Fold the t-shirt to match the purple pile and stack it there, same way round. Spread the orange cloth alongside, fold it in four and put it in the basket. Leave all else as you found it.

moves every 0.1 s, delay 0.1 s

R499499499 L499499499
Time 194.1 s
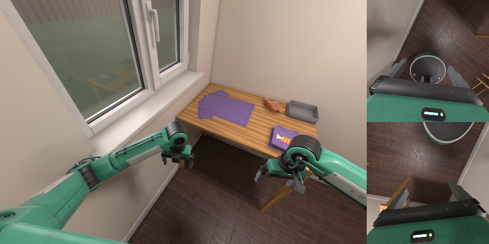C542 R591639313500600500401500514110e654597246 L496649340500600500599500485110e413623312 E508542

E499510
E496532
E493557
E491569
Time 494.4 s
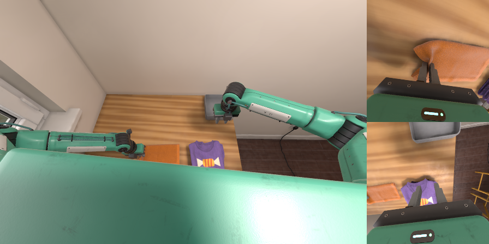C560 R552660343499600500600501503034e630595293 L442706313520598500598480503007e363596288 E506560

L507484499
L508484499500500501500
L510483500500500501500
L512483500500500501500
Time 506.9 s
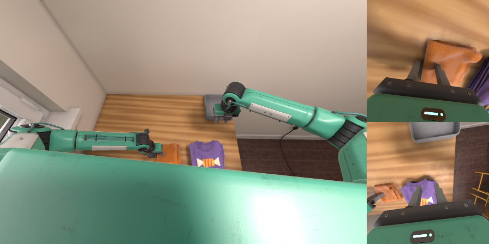C560 R552659343499600500600501503034e630595294 L466709315523597500597477503041e376608295 E506560

hold
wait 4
L500501499
hold
L501501499
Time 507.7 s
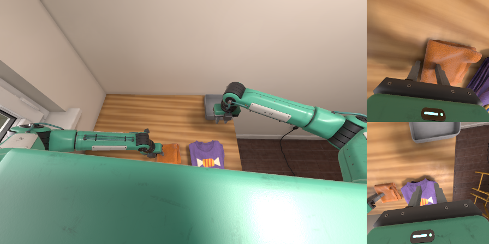C560 R552659343499600500600501503034e630595294 L466710315523597500597477503041e376609295 E506560

L501501499500500500496
L502501499500500499500
L503501499500500499495
L503501499500501498500
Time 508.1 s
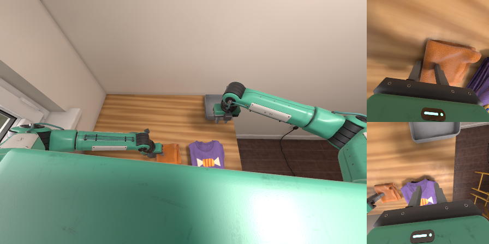C560 R552659343499600500600501503034e630595294 L467710315524597500597476503033e376609295 E506560

L503501499500501498496
L502500499500500498500
L503501499500500498496
L503501499500500498500
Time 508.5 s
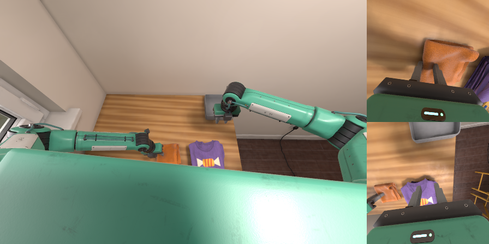C560 R552659343499600500600501503034e630595294 L468710315527596500596473503025e376609295 E506560

L503500499500500498496
L503500499500500498500
L503501499500500498496
L503500499500500498500
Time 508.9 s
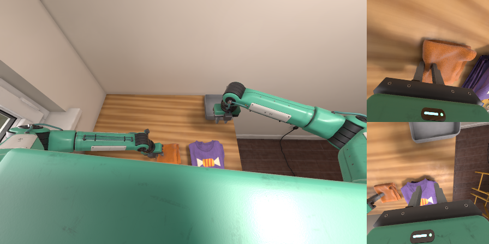C560 R552659343499600500600501503034e630595294 L468709315530595500595470503018e376609294 E506560

L503500499500500499495
L504500499500500499500
L503501499500500499495
L503501499
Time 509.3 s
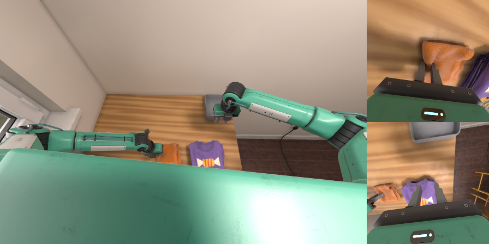C560 R552659343499600500600501503034e630595294 L469709315532595500595468503012e376609294 E506560

hold
hold
L501500500500500500494
L501501500500500500494
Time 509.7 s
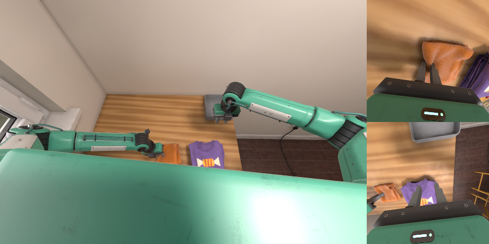C560 R552659343499600500600501503034e630595294 L470709315532595500595468503009e376609294 E506560

L500502500500500500495
L500501499500500500495
hold
L500502500
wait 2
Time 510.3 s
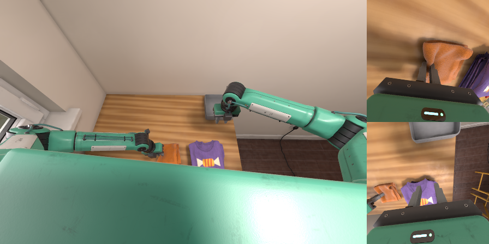C560 R552659343499600500600501503034e630595294 L470709315533595499594467503009e376609294 E506560

hold
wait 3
L500496499
L501492500
L502489500500499500500
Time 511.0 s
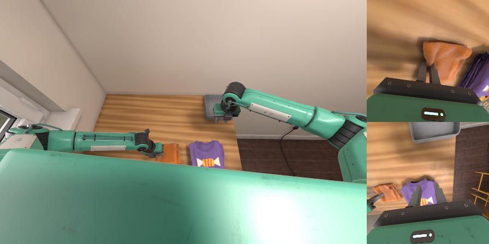C560 R552659343499600500600501503034e630595294 L470708315532595499595468503009e375608294 E506560

L502486500500498500500
L503483499
L504482499500499500500
L505480499499498499500
